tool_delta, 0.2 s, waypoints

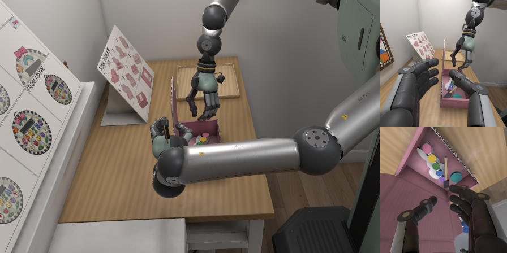R -10 718 1019, -18 94 -30, 76 -6 -64, 24, tips 0 -22 145, 23 20 146, 0 20 147, -23 20 146. L -89 621 824, -3 11 99, 100 0 3, 20, tips 0 20 145, 23 -18 146, 0 -18 146, -23 -17 146. Base. Camera 890, -4 60 80, 100 6 0

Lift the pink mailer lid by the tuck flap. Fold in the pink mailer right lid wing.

R531461468488497472495t500503499i500499500m500499500r500499500 L501500500500500500501t500500500i500500500m500500500r500500500 B500500500
